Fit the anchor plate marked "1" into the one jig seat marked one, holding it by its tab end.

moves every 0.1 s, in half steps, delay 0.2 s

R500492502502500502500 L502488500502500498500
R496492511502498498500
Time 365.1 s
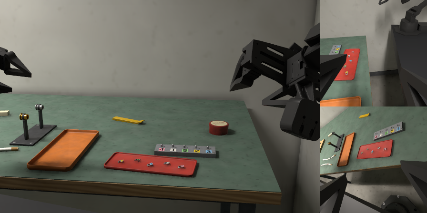C516 R536538399461556573591537520066 L426541437592533478468526409066

R490494522501494496500
R484498540500488490500 L502488502
R477504554499482486500
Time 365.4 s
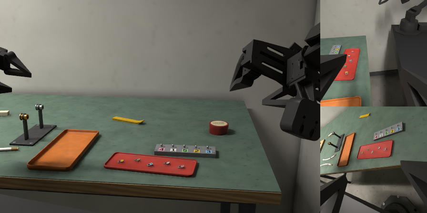C516 R536538399461556573591537520066 L426541437592533478468526409066

R467512568496474482500
R460520580494470479500
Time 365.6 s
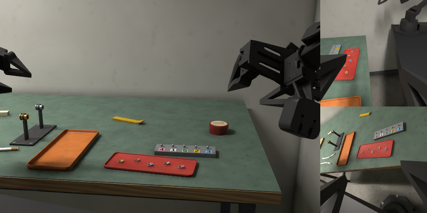C516 R535539401460557571591535522066 L426541437592533477468526409066

R455524587493466477500
R451528588491464475500
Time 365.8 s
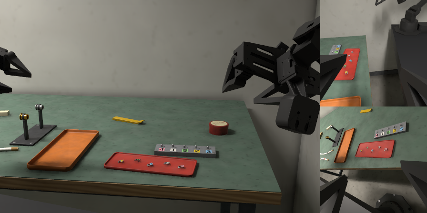C516 R533540405459560568591531527066 L426541437592533477468526409066

R451532588490462473500
R449534586490462473492
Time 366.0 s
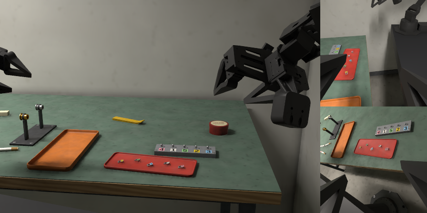C516 R530542411457565563590527535066 L426541437592533477468526409066

R449538586490462473500
R448538584492462473489
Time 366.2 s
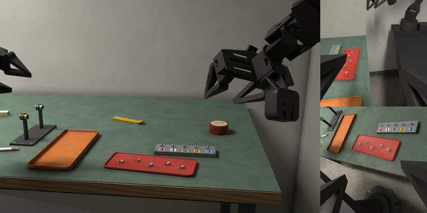C516 R527545418456570556588521543066 L426541437592533477468526409066

R450542584492460473500
R452544582492460473492
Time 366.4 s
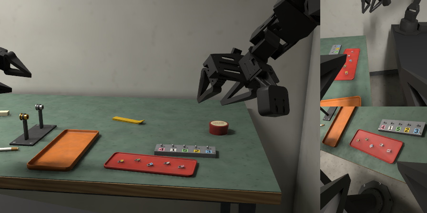C516 R523549424455575549584516551058 L426541437592533477468526409066

R453548579492462473500
R455552579492462473492
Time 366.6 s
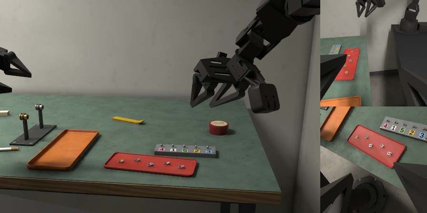C516 R520552430456579543580512559050 L426541437592533477468526409066

R456556575492462473500
R460562572490462473493
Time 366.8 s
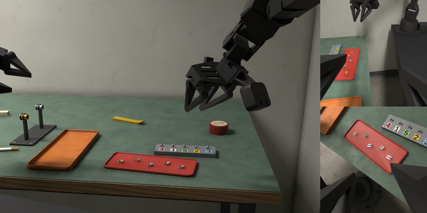C516 R516556437458584536574508567042 L426541437592533477468526409066

R462564563491464475500
R466562552493466477492
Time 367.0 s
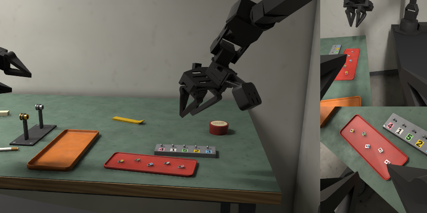C516 R513561442461587529567505574034 L426541437592533477468526409066

R470556541496470480500
R474548532496474482500
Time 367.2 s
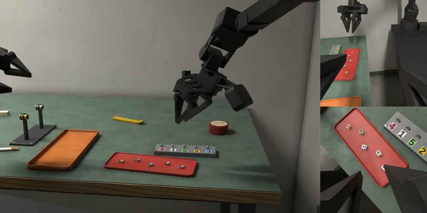C516 R511567447465591523559503580027 L426541437592533477468526409066

R480538523497480486500
R485528515498484490500
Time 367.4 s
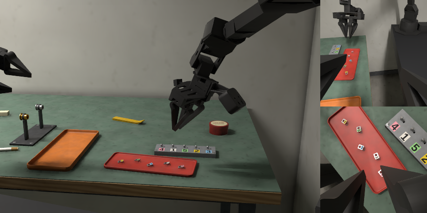C516 R509573450469593518552501585019 L426541437592533477468526409066

R490514510501488494500
hold
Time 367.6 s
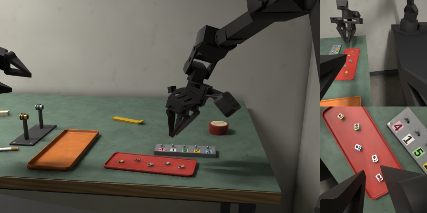C516 R507577452472595514547501588019 L426541437592533477468526409066

hold
hold
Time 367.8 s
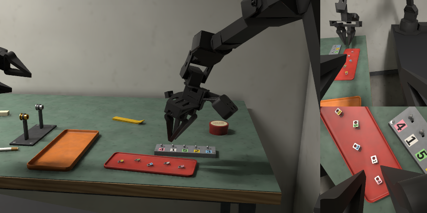C516 R507579453474596512544501590019 L426541437592533477468526409066

R495492505
R493508504502498500500
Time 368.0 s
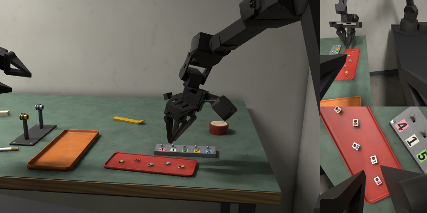C516 R506580453475596512543500590019 L426541437592533477468526409066

R488528502504498497500
R485544505504496497500
R482552504504496497500
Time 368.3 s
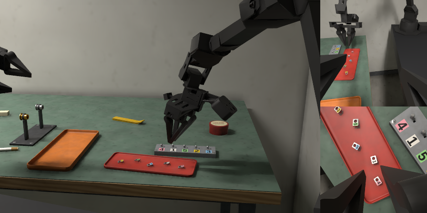C516 R506580453475596512543500590019 L426541437592533477468526409066

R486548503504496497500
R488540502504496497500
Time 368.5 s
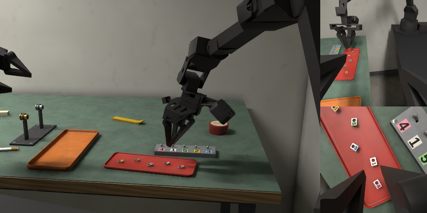C516 R505584453475596512542499591019 L426541437592533477468526409066

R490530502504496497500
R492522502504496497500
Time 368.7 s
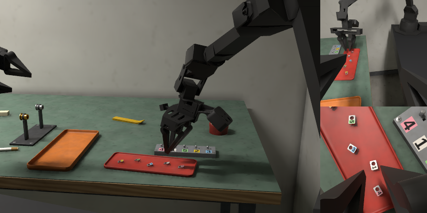C516 R504588453476596512542499591019 L426541437592533477468526409066

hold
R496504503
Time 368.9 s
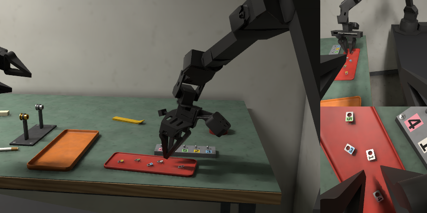C516 R504591453477596513541498591019 L426541437592533477468526409066

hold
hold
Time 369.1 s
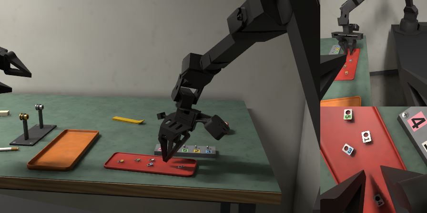C516 R504593453477597513540497592019 L426541437592533477468526409066

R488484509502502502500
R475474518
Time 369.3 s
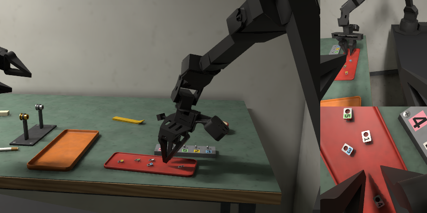C516 R504593453478597513540497592019 L426541437592533477468526409066

R463470526505504503500
R455474530505504503500
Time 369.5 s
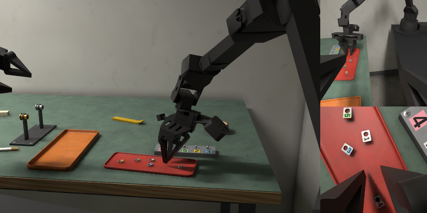C516 R503593453478597513540497592019 L426541437592533477468526409066

R455484530
R458492525505502503500
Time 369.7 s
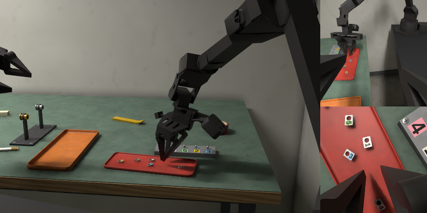C516 R501592455478597513541497591019 L426541437592533477468526409066

R467496519504502501500
R476498513
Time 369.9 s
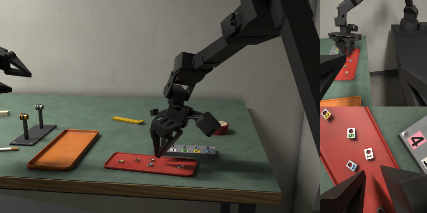C516 R498591457477596514543497590019 L426541437592533477468526409066

hold
R488492509
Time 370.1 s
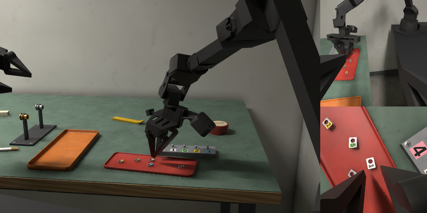C516 R496592458477596514543497590019 L426541437592533477468526409066

hold
hold
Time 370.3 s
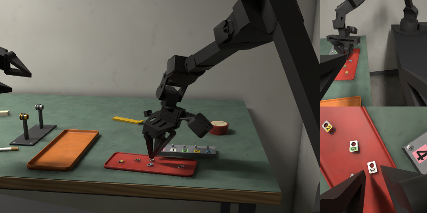C516 R495593458478596514543497590019 L426541437592533477468526409066

R492488510
R492490512505500503500
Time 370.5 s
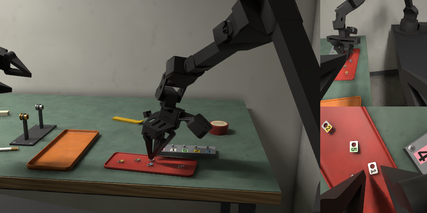C516 R495593458478596514543497590019 L426541437592533477468526409066

R490490512
R490490512
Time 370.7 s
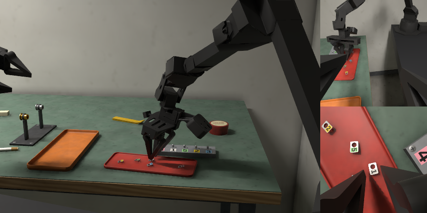C516 R494593458478596514543497590019 L426541437592533477468526409066

R490490512
R490492510
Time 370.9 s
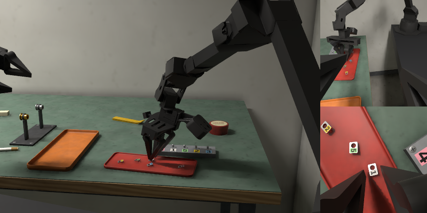C516 R494593458478596514543497590019 L426541437592533477468526409066

R490490510505500503500
hold
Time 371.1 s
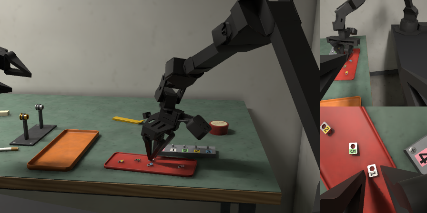C516 R494594458478596514543497590019 L426541437592533478468526409066

hold
hold
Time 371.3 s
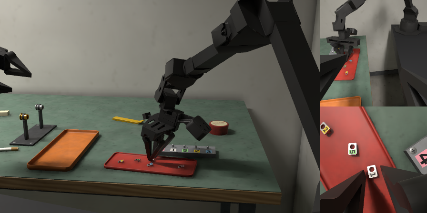C516 R494594459477596514544497590019 L426541437592533478468526409066

R492470510507500505500
R494456509509500506500
R493452508
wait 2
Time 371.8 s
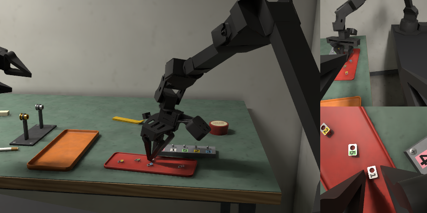C516 R494594459477596514544497590019 L426541437592533478468526409066

hold
R496448509
